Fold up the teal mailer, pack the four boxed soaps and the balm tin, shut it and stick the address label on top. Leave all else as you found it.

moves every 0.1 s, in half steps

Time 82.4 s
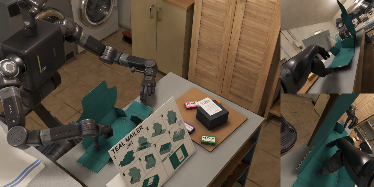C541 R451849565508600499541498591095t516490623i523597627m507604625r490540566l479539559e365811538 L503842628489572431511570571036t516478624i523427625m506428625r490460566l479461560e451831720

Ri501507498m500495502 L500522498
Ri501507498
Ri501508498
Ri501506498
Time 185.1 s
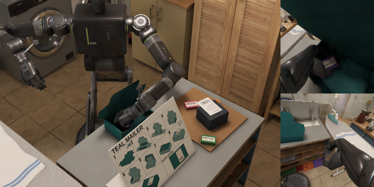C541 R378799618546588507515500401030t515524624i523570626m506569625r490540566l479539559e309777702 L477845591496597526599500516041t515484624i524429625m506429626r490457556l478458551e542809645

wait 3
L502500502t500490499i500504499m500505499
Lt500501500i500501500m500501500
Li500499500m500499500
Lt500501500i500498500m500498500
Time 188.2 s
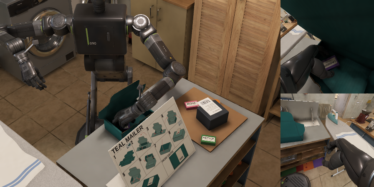C541 R378799618547588507515500401030t515524624i523570626m506569625r490540566l479539559e309777702 L479841590496597525599500516065t515493624i524413625m506413625r490459566l479461560e544806644

L547408506502494500500t500502500
L570428524500486500500
L588454545500482500500
L600478560500478500500
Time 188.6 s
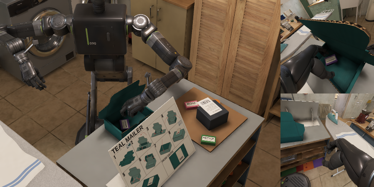C541 R378799618547588507515500401030t515524624i523570626m506569625r490540566l479539559e309777702 L491827594494597525597500524068t515495624i524412625m506412625r490459566l479461560e554801650

L604486563500476500500
L604490563502474500500e589464603
L605490557502474500500
L606490521500468498500
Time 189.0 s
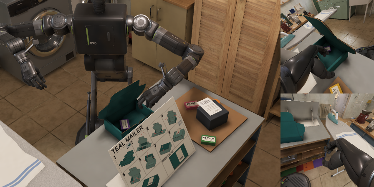C541 R378799618547588507515500401030t515524624i523570626m506569625r490540566l479539559e309777702 L511824606490597523591500541068t515495624i524412625m506412625r490459566l479461560e572795670

L609494481498462498500
L608496454498458498500
L608496448498458498500
L608494448498458496500
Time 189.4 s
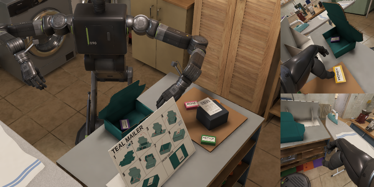C541 R378799618547588507515500401030t515524624i523570626m506569625r490540566l479539559e309777702 L532823600485597518577500564068t515495624i524412625m506412625r490459566l479461560e577789679

L608494448498458496500
L606498447496458496500
L601500441496458496500
L590506428497458494500
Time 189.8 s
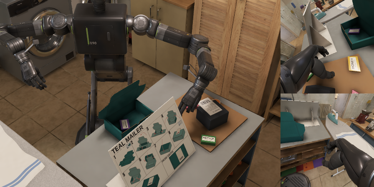C541 R378799618546588507515500401030t515524624i523570626m506569625r490540566l479539559e309777702 L554823590482598512555500583068t515495624i524412625m506412625r490459566l479461560e577788678

L579512415497460494500
L570516408497462494500
L566518408497464494500
L557526413497472494500
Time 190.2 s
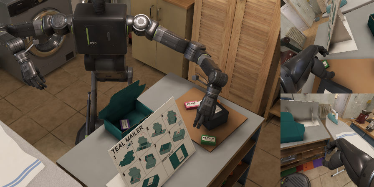C541 R378799618546588507515500401030t515524624i523570626m506569625r490540566l479539559e309777702 L569826573482598506531500595068t515495624i524412625m506412625r490459566l479461560e571791666

L549534417497480494500
L533536437497490494500
L517528466
L505516490
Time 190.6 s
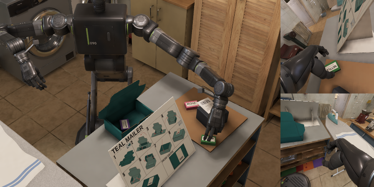C541 R378799617546588507515500401030t515524624i523570626m506569625r490540566l479539559e309777702 L577833560484599504522500598068t515495624i524412625m506412625r490459566l479461560e560789651

hold
hold
hold
hold
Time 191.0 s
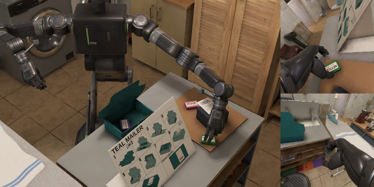C541 R378799618546588507515500401030t515524624i523570626m506569625r490540566l479539559e309777702 L577834560485599503522500597068t515495624i524412625m506412625r490459566l479461560e560789651

hold
L498498502
L500510504t500494500i500506500m500505500
L501532506500498500500
L503550508t500495500i500505500m500505500
